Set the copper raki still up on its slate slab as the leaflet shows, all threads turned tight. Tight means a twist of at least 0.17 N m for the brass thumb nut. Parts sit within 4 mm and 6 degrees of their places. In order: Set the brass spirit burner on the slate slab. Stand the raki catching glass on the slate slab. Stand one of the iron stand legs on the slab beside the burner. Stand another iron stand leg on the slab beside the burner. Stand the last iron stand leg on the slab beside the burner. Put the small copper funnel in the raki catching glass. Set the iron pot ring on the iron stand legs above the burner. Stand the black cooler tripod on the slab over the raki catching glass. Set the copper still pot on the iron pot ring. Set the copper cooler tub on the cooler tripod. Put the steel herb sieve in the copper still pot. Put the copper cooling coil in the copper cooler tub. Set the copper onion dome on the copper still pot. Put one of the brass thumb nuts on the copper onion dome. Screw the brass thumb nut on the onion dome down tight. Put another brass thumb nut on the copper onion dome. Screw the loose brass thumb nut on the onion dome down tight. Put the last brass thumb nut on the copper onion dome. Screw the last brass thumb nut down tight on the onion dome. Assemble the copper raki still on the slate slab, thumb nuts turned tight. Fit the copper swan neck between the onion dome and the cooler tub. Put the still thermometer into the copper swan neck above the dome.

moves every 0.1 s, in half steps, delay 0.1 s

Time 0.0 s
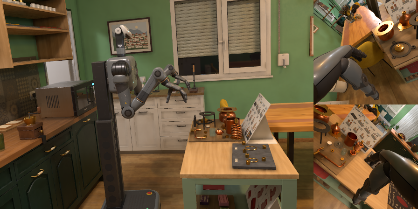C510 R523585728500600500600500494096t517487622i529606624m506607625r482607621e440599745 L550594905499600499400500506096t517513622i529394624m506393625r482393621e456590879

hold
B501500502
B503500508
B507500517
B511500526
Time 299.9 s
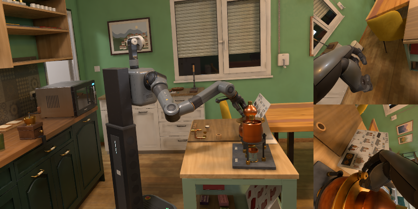C510 R622609692541589480544500590022t517528624i525566624m506567624r487540567e511590665 L489596906500600499418499442017t517477608i526431609m506456575r487460567e411603856

R505494513497586497500t504530487i499485495m500485494r500500497e514532531
R509496512496596495500t503527489r500500497e534538545
R509496507494598496500t503524491i499486496m500487495r500500497
R508494505495598498500t503521492i499489497m500490496r500500497
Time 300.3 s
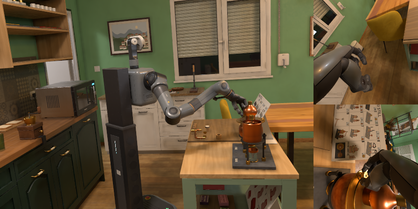C510 R623609693524588458585501552016t517532623i525564624m506564624r487540563e513596671 L489595906500600499418499442017t517477608i526431609m506456575r487460567e411603856

R508494504496598499500t502517494i499491498m500492497r500500497
R509500501494600500500t501512496i500494498m500494498
R509502497494590500500t501509498i500495499m500496499r500501497
R506502498496554501500t501506498i500496499m500497499 L498500501
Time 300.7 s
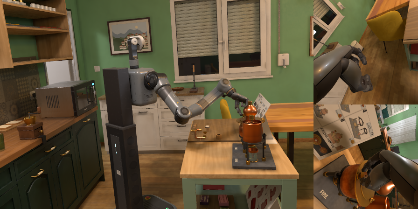C510 R623608693489586450598501482017t517531623i525564624m506564624r487540559e530599684 L489595906500600499418499442017t517477608i526431609m506456575r487460567e411603856

R501500497498518501500
Rt501507498i500497499r500501499
Rt501510498i500496499m500496498r500502499
Rt500508498i500496499r500501500
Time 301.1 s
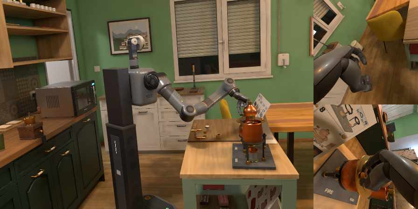C510 R624608693478585452591501459018t517530623i525564624m506565624r487541557e537598690 L489595906500600499418499442017t517477608i526431609m506456575r487460567e411603856

R499502498501498502500t500502500i500499500m500499500r500499500
R501502496501492502500t500499500i500501500m500501500
R499502496500476500500t500498500m500502500
R495500498502456499500t500498500i500502500m500503500
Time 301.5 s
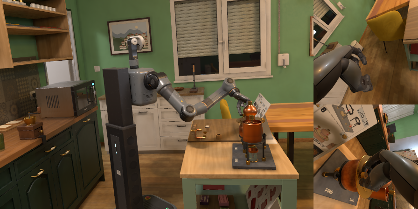C510 R624608693478585452592501460019t517530623i525565624m506565624r487542557e536598690 L489596907500600499418499442017t517477608i526431609m506456575r487460567e411603856

R491498499504430499500i500502500e436500441
R489496500504412501500
R489496498504404501500t500499499
R490498495504402501500
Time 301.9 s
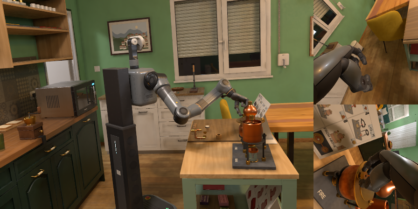C510 R623609693502586449600502507024t517527623i525567624m506568624r487541557e524598679 L489596906500600499418499442017t517477608i526431609m506456575r487460566e411603856

R492496496504402501500
R493494498505404502500
R493500494505404502500
R496504489505412502500t500500501r500499505
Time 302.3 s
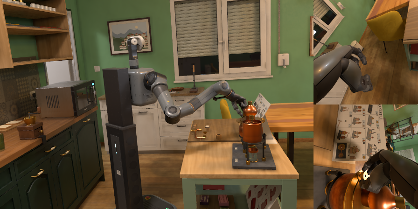C510 R622608692532588465571502570025t517526623i525568624m506568624r487541557e511592667 L489595906500600499418499442017t517477608i526431609m506456575r487460567e411603856

R497502492504446501500t500499501i500501500r500500507
Rm500501500
R501500502502496499500r500500504
hold
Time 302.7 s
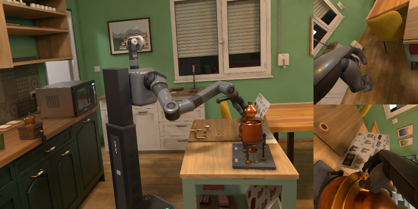C510 R622609692543589483537500593027t517525623i525568624m506568624r487541563e511587663 L489595906500600499418499442017t517477608i526431609m506456575r487460567e411603856

Rr500499502
R500500500500502500500t500503500i500497500m500497500r500500502
R500500500500504500500t500505500i500496500m500496500r500500502
R501498502500508500500i500496500m500496500
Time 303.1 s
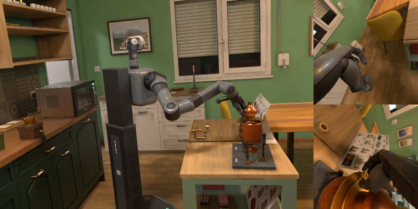C510 R622609692543589483537500593026t517525623i525568624m506568624r487540565e511587663 L489595906500600499418499442017t517477608i526431609m506456575r487460567e411603856

R501496504500522500500t500505499
R502498506498540501500t501516495i499493498m500493497r500500498
R503496508497566499500t503526490i499489496m500489495r500500497e499526520
R504494511497586497500t503524491e512538534
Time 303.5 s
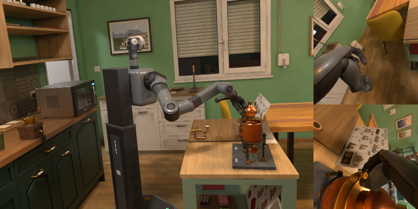C510 R622609692539589476551501586019t517530623i525565624m506565624r487540566e510588664 L489595906500600499418499442017t517477608i526431609m506456575r487460567e411603856

R506496511496596495500t503522492i499488496m500489496r500500497e534538541
R507496508494598496500t502521493r500500497e556530548
R507494506495598498500t502520493i499489497m500490496
R508494504496598499500t502518494i499490497m500491496r500500497
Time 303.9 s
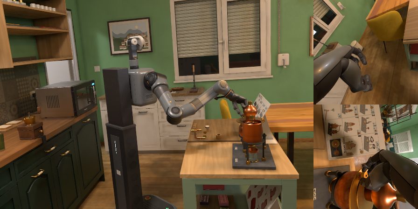C510 R623609693520587456590502543016t517532623i525564624m506564624r487540563e517596672 L489595906500600499418499442017t517477608i526431609m506456575r487460567e411603856

R509498501494598500500t502515495i499492498m500492497
R508502497494590500500t502513496i499493498m500493497r500501497
R506500498494554500500t501511497i500494499m500494498
R501500497498518501500t501510497m500495498r500501498
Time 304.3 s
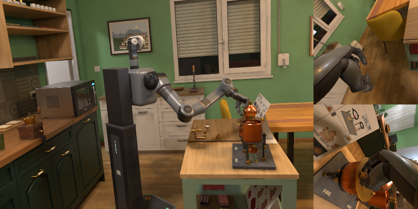C510 R624609693485585450596501474017t517531623i525565624m506565624r487540560e535597686 L489595906500600499418499442017t517477608i526431609m506456575r487460567e411603856

Rr500501498
R497500499
Rt501507499i500496499m500497499
R501502497499498503500t500502500i500499500m500499500r500500501
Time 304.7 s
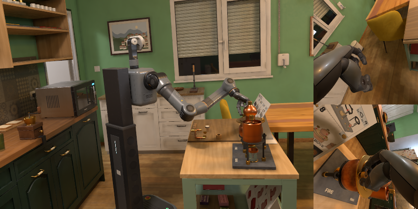C510 R624608693478585452591501459017t517531623i525565625m506565624r487542557e537597688 L489595906500600499418499442017t517477608i526431609m506456575r487460567e411603856

R501502497500492500500t500499500i500501500m500501500r500499501
R499500498500476500500t500499500
R495500498502456499500t500499500i500502500m500502500
R493498498504432501500t500498500i500503500m500503500
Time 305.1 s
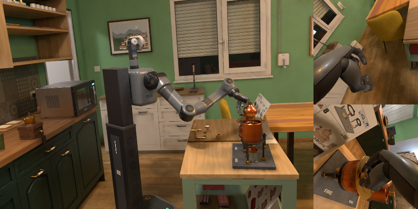C510 R624609693481585450594501466021t517528623i525566625m506566624r487541557e535597686 L489596907500600499418499442017t517477608i526431609m506456575r487460567e411603856

R490496497504412501500m500502500e420492431
R488496496504404501500t499499499e413484430
R490498495504402501500r500500502
R493496498504402501500t500499500r500499505
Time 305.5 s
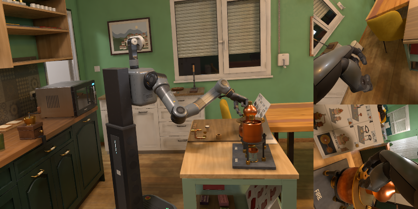C510 R623608692510586450597502524025t517527623i525568625m506568624r487541557e520596674 L489595906500600499418499442017t517477608i526431609m506456575r487460567e411603856

R493496498505402502500
R493502494505404502500r500500504e480458463
R496504489505412502500m500501500r500500504e500466477
R499502492504446501500e507480489
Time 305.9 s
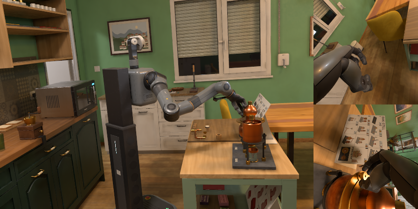C510 R622609692537588471558502582026t517526623i525569625m506568624r487540562e510588664 L489595906500600499418499442017t517477608i526431609m506456575r487460567e411603856

Rr500500503
Rt500499500
R499498503500500500500
Rt500503500i500496500m500497500
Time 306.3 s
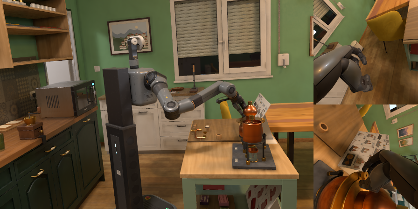C510 R622609692543589483537500593027t517526623i525569625m506569625r487540566e511585662 L489595906500600499418499442017t517477608i526431609m506456575r487460567e411603856

R500500500500502500500t500505499i500497499m500498499
R501500502500508500500t501518495i499491498m500492497r500500498
R499498504500522500500t500502500i500498500m500497500r500500501
R500496506499540498500t501512497i499493499m500494499r500500499
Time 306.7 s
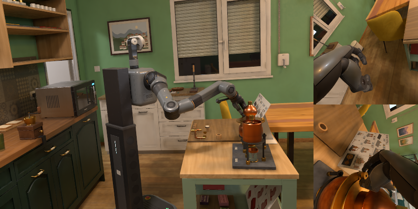C510 R622609692542589482539500592019t517530623i525565624m506566624r487540566e511586662 L489595906500600499418499442017t517477608i526431609m506456575r487460567e411603856

R502494510497566499500t503526490i499486495m500487495r500500497
R504494511497586497500t505536483i499482493m500483492r500500497e517534528
R508494510496596495500t504530487i499485494m500486493r500500497e537540542
R507496508496598495500t504527489i499485495m500486494r500500497
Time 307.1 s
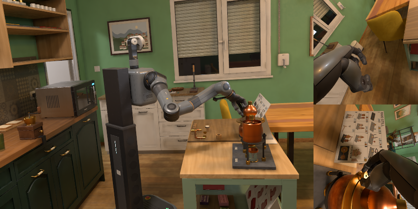C510 R622609693530588463575502566016t516531622i525563624m506564624r487540563e511590665 L489595906500600499418499442017t517477608i526431609m506456575r487460567e411603856

R507494506495598498500t503523491i499487496m500488495
R508492504494598500500t503519493i499490497m500490496r500500497
R509498501494598500500t502515496i499492498m500492497r500500497
R508502499494588500500t502511497i499493498m500494498
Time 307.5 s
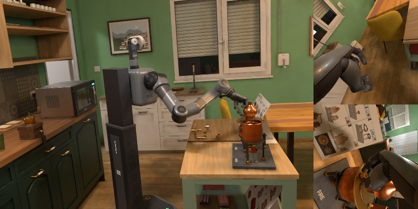C510 R623609693503586450600502509016t517532623i525564624m506564624r487541561e526595677 L489595906500600499418499442017t517477608i526431609m506456575r487460567e411603856

R504500499496554501500t501508498i500495499m500495498r500501498
R499500498498520501500t501507498m500496498
Rt501506498i500496499r500501499
Rt502508498i500495499r500501499
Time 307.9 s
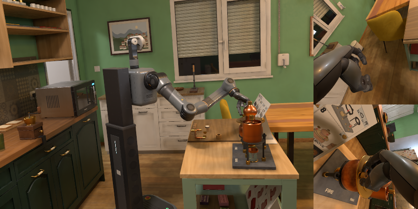C510 R624608693477585452591501459018t517530623i525564624m506565624r487541558e537595686 L489596907500600499418499442017t517477608i526431609m506456575r487460567e411603856

Rt501506499i500496499m500496499
R499502498499498503500t500502500i500499500m500499500
R501502496501492502500t500499500i500501500m500501500r500499501
R499500496502476499500t500499500
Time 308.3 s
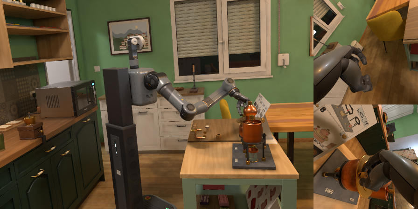C510 R624609693477584451591501459018t517530623i525565625m506565624r487542557e537595686 L489596906500600499418499442017t517477608i526431609m506456575r487460567e411603856

R495500498502456499500t500498500i500502500m500502500
R491498499502430499500i500502500m500503500e435496439
R489496498504412501500i500502500m500502500e417490430
R490496495504404501500e413486436
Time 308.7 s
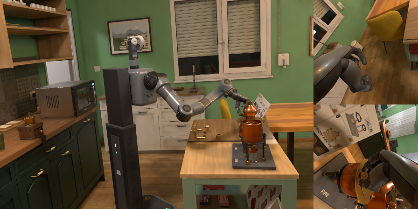C510 R624609693493585448599502490023t517527623i525567625m506567624r487541558e529595679 L489596906500600499418499442017t517477608i526431609m506456575r487460567e411603856

R492498495506404500500e420480444
R493496498504402501500e435470449
R493494498505402502500
R493500494505404502500t500499500r500500501
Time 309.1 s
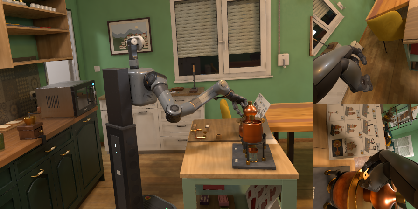C510 R623608692526587459582502557024t517527623i525568625m506568624r487541558e512591666 L489595906500600499418499442017t517477608i526431609m506456575r487460567e411603856

R496504489505412502500t500498500r500499504e500464477
R500502494504446501500r500499506
Rr500499506
Rr500500504
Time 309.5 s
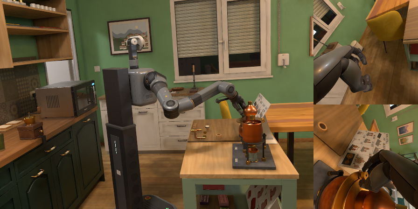C510 R622609691542589481540501592025t517526623i525568625m506568624r487541560e510584661 L489595906500600499418499442017t517477608i526431609m506456575r487460567e411603856

R498498501500500500500r500500503
hold
Rt500502500i500497500m500497500r500500502
R500500500500504500500t500504499m500498499r500500501
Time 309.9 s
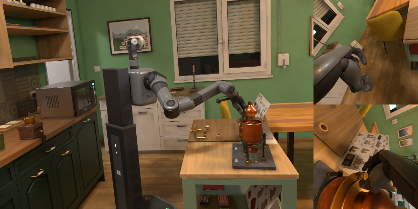C510 R622609692543589483537500593026t517526623i525568625m506568624r487540566e511584661 L489595906500600499418499442017t517477608i526431609m506456575r487460567e411603856

R501500502500508500500t501518495i499491497m500492497r500500498
R501498504500522500500t500503500i500498500m500497500r500501500
R502498506499540498500t501512497i499493498m500494498r500500499
R502496510497566497500t503526490i499486496m500487495r500500498
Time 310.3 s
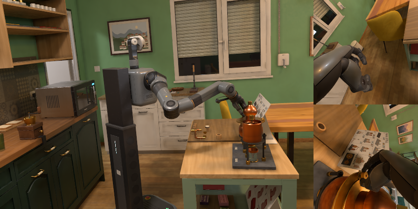C510 R622609692542589481541500591018t517530622i525564624m506565623r487540566e510584661 L489595906500600499418499442017t517477608i526431609m506456575r487460567e411603856

R504494511497586497500t505536483i498481493m500483492r500500497e516532526
R508496510497596497500t504531486i499484494m500485493r500500497e540538539
R509496507497598497500t504528488m500486494r500500497e560532546
R508494505495598498500t503524491i499486496m500488496r500500497
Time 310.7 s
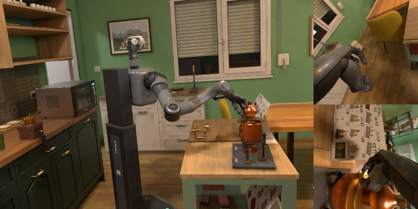C510 R623609693523588458586502551016t517532622i525563624m506564624r487540563e513590666 L489595906500600499418499442017t517477608i526431609m506456575r487460566e411603856

R508494504493598498500t503520494i499489497m500490497
R509498501494598500500t502515496i499491498m500492498r500500497
R508502497494590502500t502510497i499493498m500494498
R504502499496554501500t501507498i500495499m500496498r500501497
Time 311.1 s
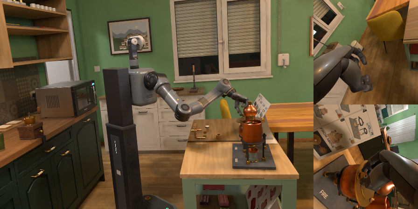C510 R623608693490586449598501482017t517531623i525564625m506564625r487540560e531593679 L489595906500600499418499442017t517477608i526431609m506456575r487460567e411603856

R499502498498518501500t501505499i500496499m500497499
Rt501503499i500497499m500498498
Rm500498499r500501500
Ri500498499
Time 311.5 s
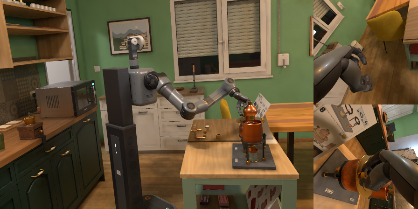C510 R624608693477585452591501459018t517530623i525564625m506565625r487541557e537593684 L489595906500600499418499442017t517477608i526431609m506456575r487460566e411603856

R499502498501498502500t500501500i500499500m500499500
R501502496501492502500t500499500i500501500m500500501r500499500
R499502496500476500500t500499500m500501500
R495500498502456499500t500498500i500502500m500502500
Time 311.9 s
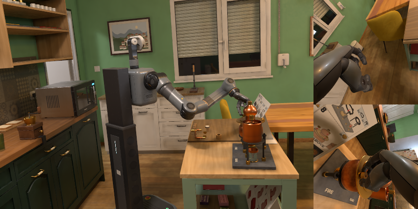C510 R624609693478585451592501461020t517529623i525565625m506565625r487542557e537593684 L489596907500600499418499442017t517477608i526431609m506456575r487460567e411603856

R491498499504430499500t500498500i500503500m500503500
R490496497504412501500
R490496495504406501500t500498500e412482434
R490498495504404501500t500499500i500501500r500499504
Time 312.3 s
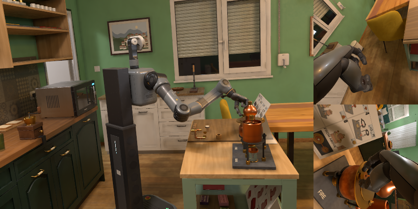C510 R623609693502586449600502507025t517526623i525568625m506568625r487541557e524593673 L489595906500600499418499442017t517477608i526431609m506456575r487460567e411603856

R493496498504402501500r500499505
R496494499505402502500r500499505
R493500494505404502500r500500504
R494506489505412502500r500500503e496466478
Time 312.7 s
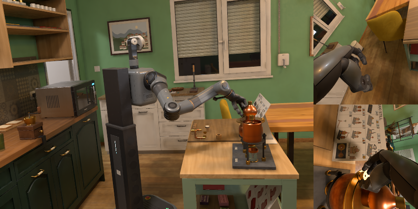C510 R623608692532588465571502570027t517525623i525569625m506568625r487540562e510586662 L489595906500600499418499442017t517477608i526431609m506456575r487460567e411603856

R497502492504446501500r500500503e506486493
hold
hold
R501500502500500500500r500500501
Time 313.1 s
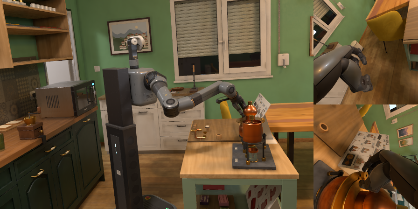C510 R622609692543589483537500593027t517525623i525569625m506568625r487540565e510581660 L489595906500600499418499442017t517477608i526431609m506456575r487460567e411603856

hold
hold
R500500500500504500500t500502501i500497500m500496500
R501498502500508500500t500504501i500495500m500495500
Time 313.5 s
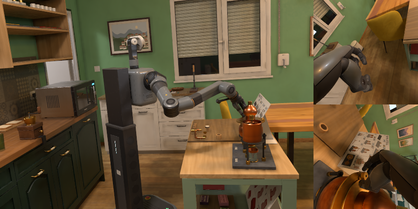C510 R622609692543589483537500593027t517525623i525569625m506568625r487540566e510581660 L489595906500600499418499442017t517477608i526431609m506456575r487460567e411603856

R499498504500520500500t500504500
R500498506499536498500t500510498i500495499m500495498r500501499
R501496508497562499500t500502500i500499500m500499500r500500501
R503494509497584497500t500502500r500500501e515532522
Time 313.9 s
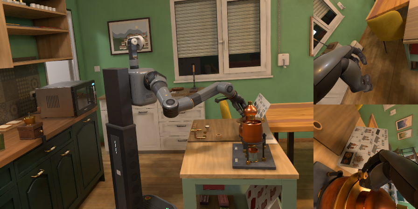C510 R622609692541589478547500588020t517528624i525565625m506565625r487540566e509582660 L489595906500600499418499442017t517477608i526431609m506456575r487460567e411603856

R505496509497596497500i500499500m500499500r500500501e536540536
R508498505497598497500m500498499
R508498504495598498500t501502499
R507498502493598498500t501502499m500497498
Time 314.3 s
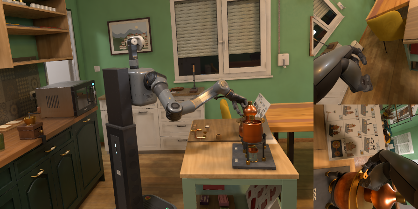C510 R623608693517587454593502537020t516529624i525565625m506566626r487540567e516589666 L489595907500600499418499442017t517477608i526431609m506456575r487460567e411603856

R508502499494598500500t501502499i500498500
R509506497496592499500t500502499m500496498
R505504496496558501500
Ri500498499m500496499
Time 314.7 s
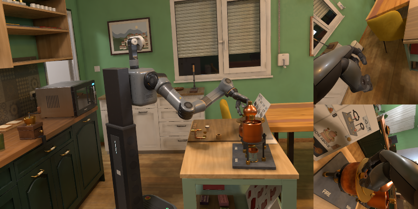C510 R624608693482585451595501467019t517529623i525564625m506565624r487540567e535591680 L489595907500600499418499442017t517477608i526431609m506456575r487460567e411603856

R497502497500502500500t501503500
Rt501504499i500496499m500498499
Rt501508498i499494499m500497499r500500497
Rr500500498
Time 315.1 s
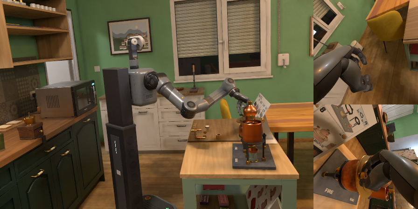C510 R624608693477585452591501459019t517529623i525564625m506565624r487540567e538591682 L489595906500600499418499442017t517477608i526431609m506456575r487460567e411603856

R499504496501498502500t500502500i500498500m500499500r500500499
R498504494501492502500t500499500i500501499m500501500r500500502
R496504495500478500500t500498500i500502499
R494502496502458499500t500497500i500503500m500502500
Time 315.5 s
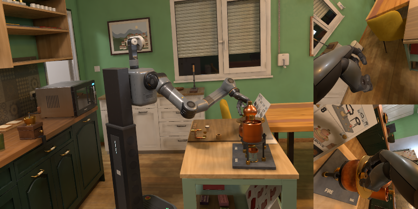C510 R624608693478584451592501461019t517529623i525564625m506565624r487540565e537591682 L489596907500600499418499442017t517477608i526431609m506456575r487460567e411603856

R490498497504432501500i500503500m500502500
R489494498504414501500t500498500m500502500
R489496498504406501500e408482436
R490498495504402501500i500501500
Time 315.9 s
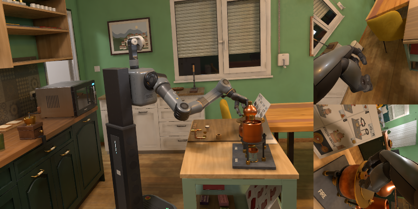C510 R623609692501586448600502505025t517526623i525568624m506567624r487540567e524591672 L489595906500600499418499442017t517477608i526431609m506456575r487460567e411603856

R492496496504402501500
R495494498505402502500
R496500495505404502500
R497504491505410502500e494464479
